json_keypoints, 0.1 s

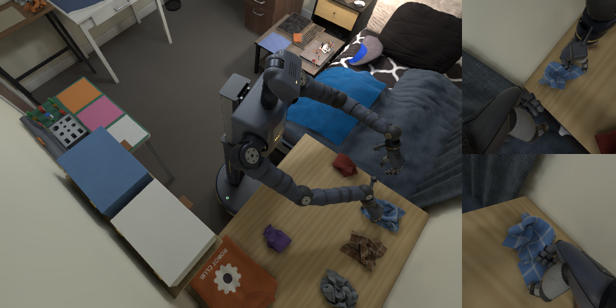R 696 5 -5, 0 0 -100, 100 -5 0, 40, tips 15 19 124, 21 75 125, 4 75 125, -13 75 122, -28 77 109. L 666 221 99, 2 -1 -100, -85 53 -2, 22, tips 15 -28 124, 21 -66 125, 4 -65 125, -13 -66 122, -28 -68 109. Base. Camera 262 -601 1310, -25 36 -90, 86 52 -3
{"right": {"points": [695.5, 5.1, 114.8, 665.5, 6.5, -5.2, 725.9, 3.3, -5.1], "thumb": [14.9, 19.1, 123.9], "index": [21.1, 74.5, 125.5], "middle": [4.0, 74.5, 125.0], "ring": [-12.8, 75.0, 121.6], "little": [-27.7, 77.0, 109.3]}, "left": {"points": [663.7, 222.6, 218.5, 648.2, 232.1, 98.0, 684.0, 209.8, 99.0], "thumb": [15.0, -28.2, 124.4], "index": [20.7, -65.5, 125.0], "middle": [4.0, -65.3, 124.9], "ring": [-12.5, -65.9, 121.5], "little": [-27.6, -68.0, 109.1]}, "base": [0.0, 0.0, 0.000]}

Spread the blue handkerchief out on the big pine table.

{"right": {"points": [695.4, 4.7, 112.2, 665.6, 6.2, -7.7, 724.6, 3.1, -7.9], "thumb": [14.9, 21.1, 124.4], "index": [21.2, 73.2, 125.6], "middle": [4.0, 74.4, 125.5], "ring": [-12.8, 72.0, 121.6], "little": [-27.7, 74.1, 109.3]}, "left": {"points": [664.3, 222.2, 217.5, 648.7, 231.8, 97.1, 684.2, 209.8, 98.0], "thumb": [15.2, -27.9, 124.3], "index": [20.6, -65.7, 125.0], "middle": [4.0, -65.2, 124.8], "ring": [-12.6, -65.8, 121.6], "little": [-27.6, -67.9, 109.1]}, "base": [0.1, 0.0, 0.000]}
